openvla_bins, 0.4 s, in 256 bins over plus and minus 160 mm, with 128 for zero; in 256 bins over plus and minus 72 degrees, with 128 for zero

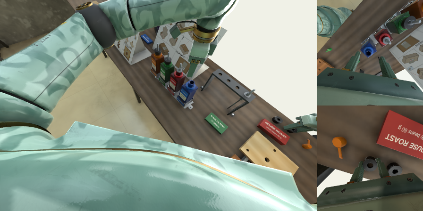R 701 125 556, 0 43 90, -95 -27 13, 37. L 131 -149 418, 1 43 90, 29 -87 41, 57. Base. Camera 567, 0 -43 -90

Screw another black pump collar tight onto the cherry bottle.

128 128 128 128 128 128 76 73 87 98 128 113 98 92 128 128 128
